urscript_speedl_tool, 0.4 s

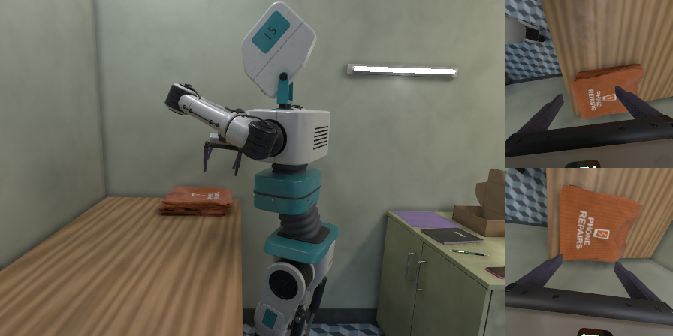R -151 287 1608, -36 92 18, -93 -35 -8, 128. L -133 289 1400, -13 95 29, -99 -11 -8, 128. Base. Camera 518, 1 19 98, 100 -3 0

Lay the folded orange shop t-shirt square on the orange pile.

halt
